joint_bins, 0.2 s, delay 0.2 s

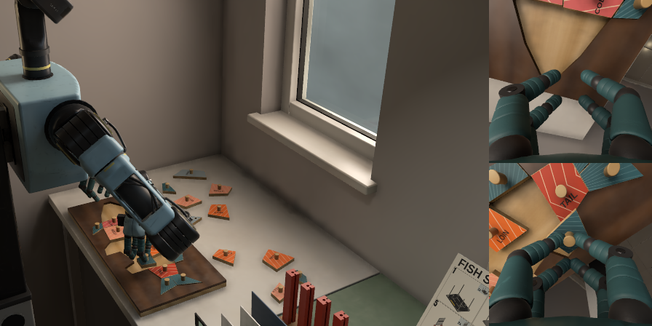R joints 32 36 -86 122 34 -89 -143, 245 -73 898, 1 -1 -100, -67 -74 0, 7, tips 19 -13 130, 19 11 131, -19 6 130, -19 -6 130. L joints -31 36 0 126 30 -90 37, 273 307 898, 0 0 -100, -96 -29 0, 23, tips 19 20 131, 19 -19 131, -19 -19 131, -19 19 131. Torso joints 861. Base. Camera -293 -1372 1872, 50 74 -44, 84 -55 3

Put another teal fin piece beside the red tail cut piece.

127 124 122 120 123 134 123 0 128 128 128 128 128 128 128 128 128 128 128 128 128 128 128 128 128 128 128 52 128 128 128 128 128 128 128 128 128 128 128 128 128 128 128 128
